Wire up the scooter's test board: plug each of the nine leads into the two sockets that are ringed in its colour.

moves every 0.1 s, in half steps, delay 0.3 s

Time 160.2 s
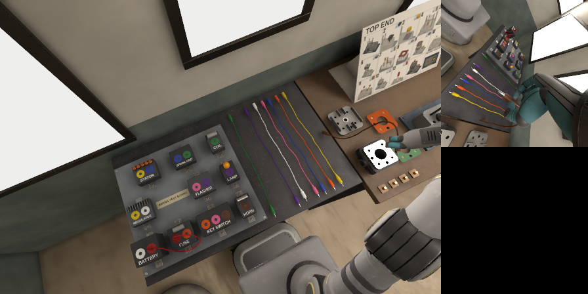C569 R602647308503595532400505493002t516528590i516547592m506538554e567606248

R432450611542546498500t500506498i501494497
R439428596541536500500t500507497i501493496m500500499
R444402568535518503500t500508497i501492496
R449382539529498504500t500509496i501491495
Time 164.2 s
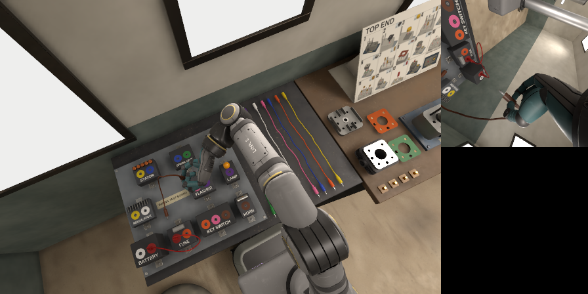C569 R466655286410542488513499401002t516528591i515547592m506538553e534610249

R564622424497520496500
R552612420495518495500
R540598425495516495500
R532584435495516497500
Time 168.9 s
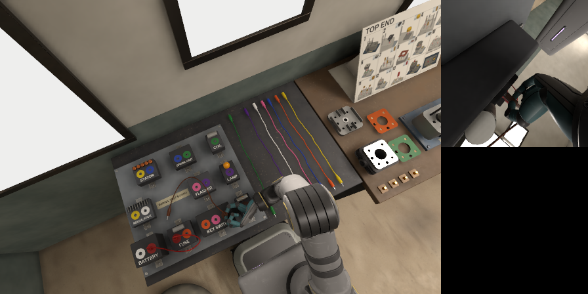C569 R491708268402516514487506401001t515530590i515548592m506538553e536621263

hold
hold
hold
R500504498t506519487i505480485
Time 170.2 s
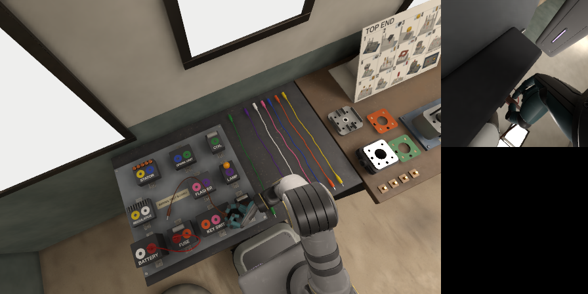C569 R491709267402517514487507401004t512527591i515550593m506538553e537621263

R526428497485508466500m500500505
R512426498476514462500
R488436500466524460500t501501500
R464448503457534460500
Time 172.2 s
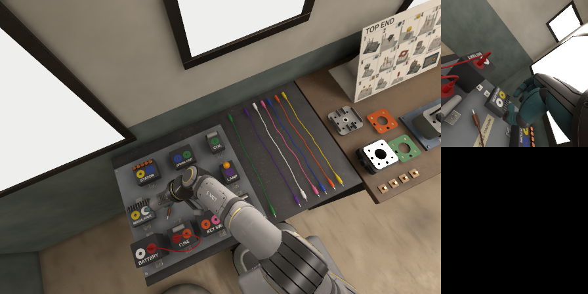C569 R438691272476597494407476473009t515524590i514555592m505536562e522611240

R467574507467530476500
R481556506476522482500
hold
R498516502
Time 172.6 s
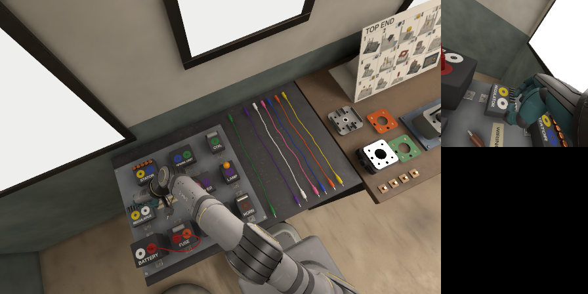C569 R425703273491596472400492502009t515524590i514555592m505536562e508626244

hold
hold
hold
hold
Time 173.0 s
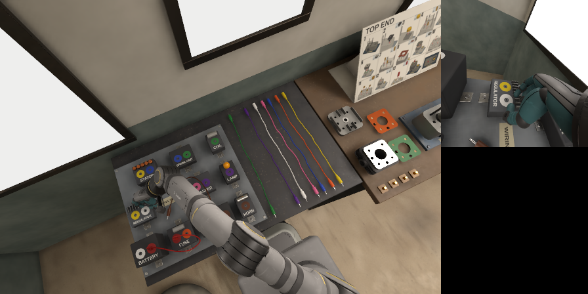C569 R422710274496593463401500511009t515524590i514555592m505536562e504634245

hold
hold
hold
R504498501
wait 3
R520504500496502501500
R542508498494502501500
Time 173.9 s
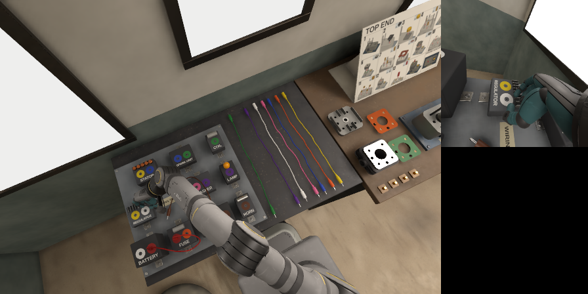C569 R422711274496593463401500512009t515524590i514555592m505536562e504634245

R572516494490502502500
R590522492488502500500
R584536492488502500500
R566546493490500500500
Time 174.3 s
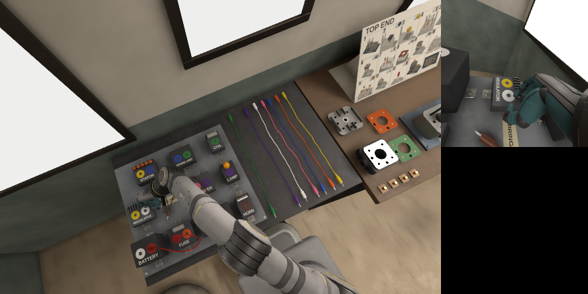C569 R426711273495592461401500512009t515524590i514555592m505536562e505632245

R540550494
R520544498496500501500
R508534500
R504520501
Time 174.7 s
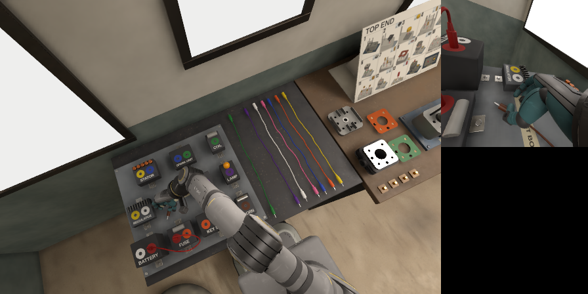C569 R438717272494590456401500513009t515524590i514555592m505536562e510628248

R502512502
R500504500
hold
hold
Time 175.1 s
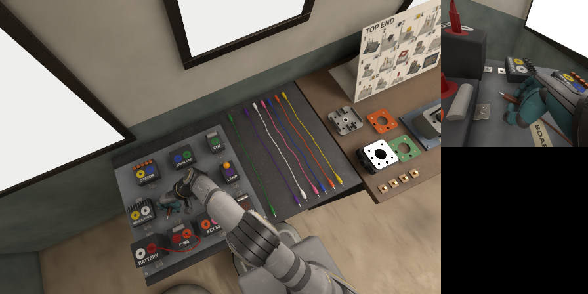C569 R440723272494589455401500513009t515524590i514555592m505536562e509630250

hold
Rt500502500i500497500
Rt500504500i501495500
Ri501495500
Rt500503500i501494500
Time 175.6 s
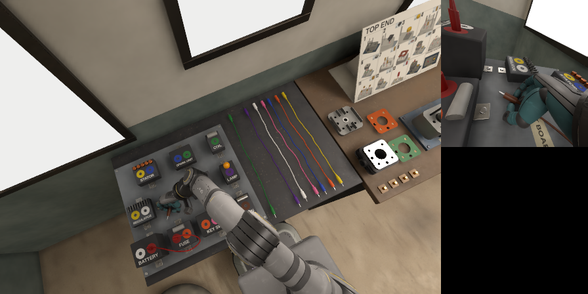C569 R440723272494589455401500513008t515524590i514555592m505536562e509631250

Ri500494500
Rt500498500i500499499
Rt500500499i500497498m500500499
Rt501504497i501495496m501500497
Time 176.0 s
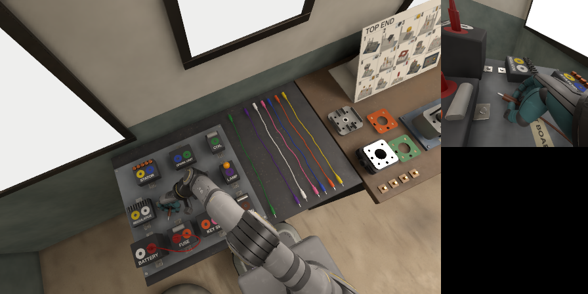C569 R440723272494589455401500513002t515528591i515549592m505536562e509631250

R502498502t501508496i501493496
R502490502m500500497
R502482502t501508497i501493497m500500497
R502472500
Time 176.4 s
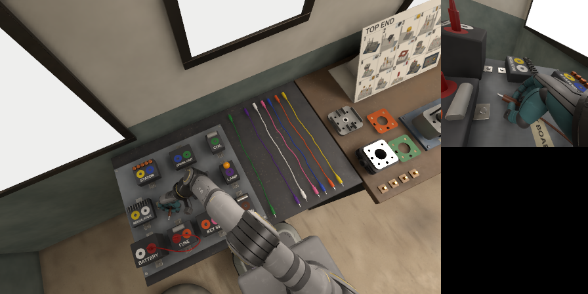C569 R440723272494589455401500513002t515527590i516547591m505536560e509631250

R502464500m500500497
R502460500i502492496
R502462502
R502472502t501508496m500500498
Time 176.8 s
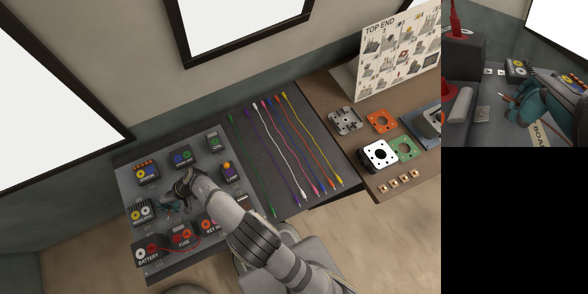C569 R440720272494589455401500513001t515528590i515547591m505536557e510629249

hold
hold
Rm500501499
hold
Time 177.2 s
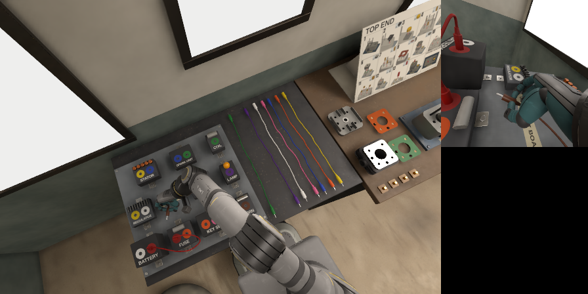C569 R440715272494589455401500513001t515528590i517547592m505536555e511626248

hold
R504486501505496503500
R513472502512492508500
R531448502522486516500
R554430504531480522500
R583420506541474531500
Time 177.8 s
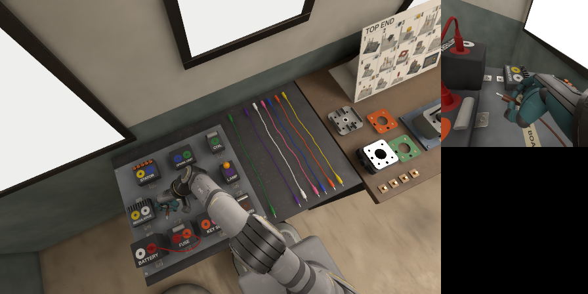C569 R440714272494589455401500513001t515528590i517547592m505537553e511625247

R610424509547468533500
R635440510550466535500
R649460513550466535500
R660478513548468535500
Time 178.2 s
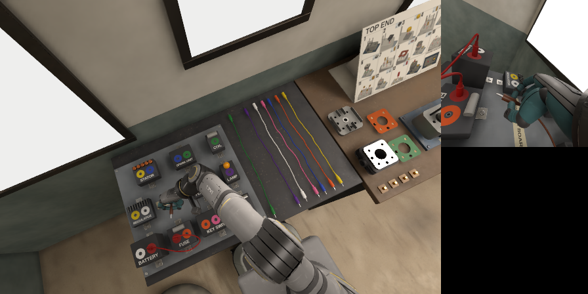C569 R447705273487594468401487502001t515528590i517547592m505537553e519616244

R664490514548468535500
R664496514548468535500
R660500515550466537500
R647504514550466537500
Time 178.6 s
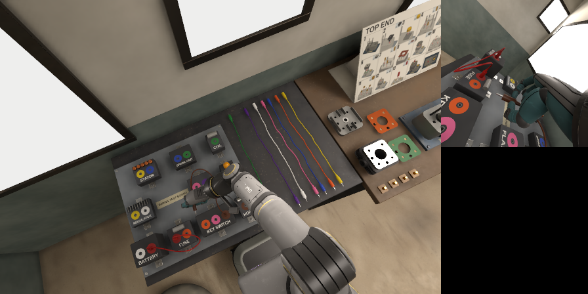C569 R469697275472596491407471479001t515528590i517547592m505537553e534605240

R631506511550466537500
R602510508545470534500
R575514508538474529500
R546516505528482519500
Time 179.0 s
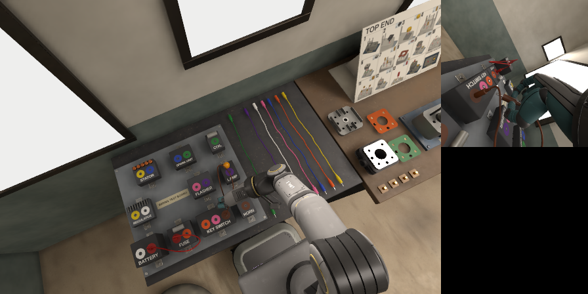C569 R493697278453588510420462453001t515528590i517547592m505537553e543603241

R525514503516488511500
R513510502
hold
R502502502t502509496m500501499
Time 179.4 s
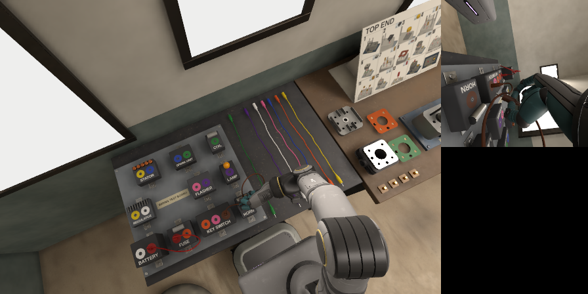C569 R507698280436574521435463434001t515528590i517547592m505537553e546606248

hold
hold
hold
hold
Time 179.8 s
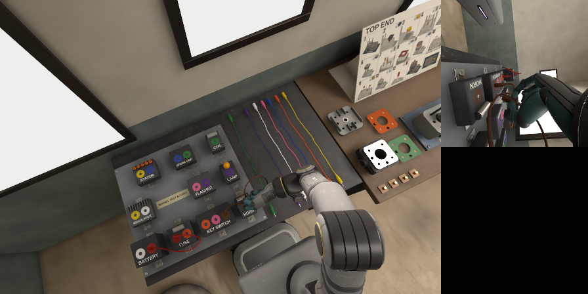C569 R508699280434572521438464431002t515528590i517547592m505538553e546607250

hold
hold
R498500500
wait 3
R500500500502500502500
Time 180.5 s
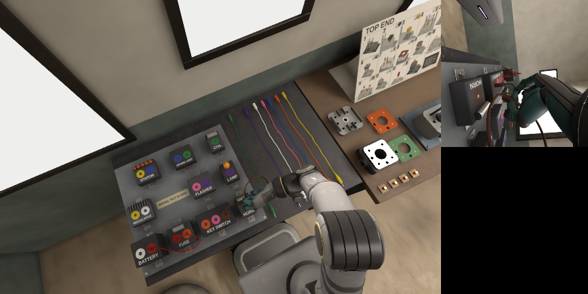C569 R508699280434572521438464431002t515528590i517547592m505538552e546607250

hold
hold
R502502498509500504500
R501506496520500510500
R502510489538500517500
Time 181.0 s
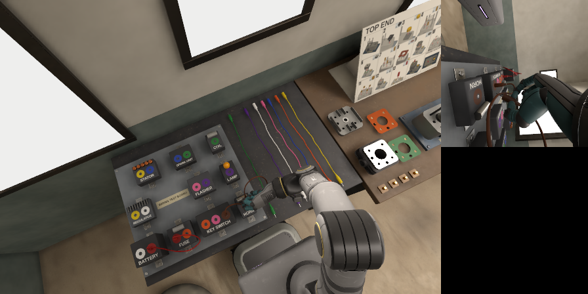C569 R508699280434572522438464431002t515528590i517547592m505538552e546607250

R503514485552500524500
R503518483561500529500
R503520483561500531500
R502524487552500526500e496534544
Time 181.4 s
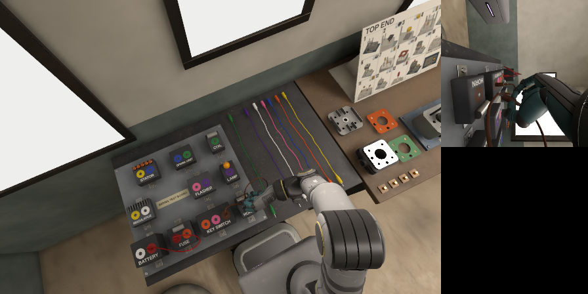C569 R508700279431566528439468427002t515528590i517547592m505538552e546607250

R502528491540500519500
R501530496525500511500
R502528498
R500522500
